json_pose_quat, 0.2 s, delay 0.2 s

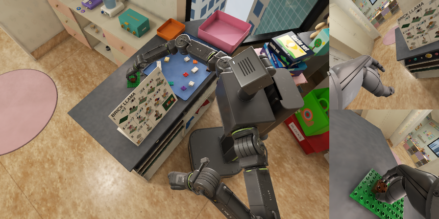R 621 -453 31, 0 0 -100, 100 -3 0, 26, tips 13 18 105, 20 57 105, 5 57 105, -9 36 47, -18 35 43. L 381 300 330, 0 0 -100, -97 26 0, 30, tips 13 -10 104, 12 -69 105, 5 -37 63, -8 -34 55, -17 -32 50. Base. Camera 397 388 1157, 1 -45 -89, -99 9 -6
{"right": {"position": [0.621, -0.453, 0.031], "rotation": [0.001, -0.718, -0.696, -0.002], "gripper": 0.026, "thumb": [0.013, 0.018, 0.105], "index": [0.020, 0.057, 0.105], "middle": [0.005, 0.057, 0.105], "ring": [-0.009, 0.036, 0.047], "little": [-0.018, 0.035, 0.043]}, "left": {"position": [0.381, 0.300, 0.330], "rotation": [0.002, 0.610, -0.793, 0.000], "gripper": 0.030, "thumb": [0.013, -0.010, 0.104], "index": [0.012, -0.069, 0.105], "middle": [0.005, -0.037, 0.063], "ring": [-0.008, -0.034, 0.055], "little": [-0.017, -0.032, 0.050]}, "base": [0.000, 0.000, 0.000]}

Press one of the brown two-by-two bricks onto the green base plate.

{"right": {"position": [0.622, -0.453, 0.026], "rotation": [-0.001, -0.718, -0.696, -0.002], "gripper": 0.011, "thumb": [0.015, 0.040, 0.099], "index": [0.019, 0.047, 0.102], "middle": [0.005, 0.048, 0.102], "ring": [-0.009, 0.035, 0.047]}, "left": {"position": [0.381, 0.300, 0.329], "thumb": [0.012, -0.010, 0.105], "ring": [-0.008, -0.034, 0.054]}}
